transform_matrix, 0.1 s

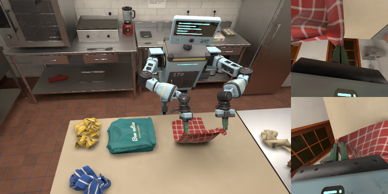R 671 -136 1087, 65 0 -76, -76 -1 -65, 9. L 669 130 1088, 64 0 -77, 14 98 11, 2. Base. Camera 1341 -498 2004, -74 10 -67, 11 99 3
right matrix: 0.012 -0.757 0.653 0.671 -1.000 -0.014 0.002 -0.136 0.007 -0.653 -0.757 1.087; gripper: 0.009
left matrix: -0.753 0.136 0.643 0.669 0.176 0.984 -0.002 0.130 -0.633 0.112 -0.766 1.088; gripper: 0.002
base: 0.000 0.000 0.000

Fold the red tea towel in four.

right matrix: 0.012 -0.736 0.677 0.691 -1.000 -0.013 0.004 -0.136 0.006 -0.677 -0.736 1.062; gripper: 0.004
left matrix: -0.730 0.132 0.671 0.690 0.173 0.985 -0.006 0.129 -0.661 0.112 -0.742 1.063; gripper: 0.000
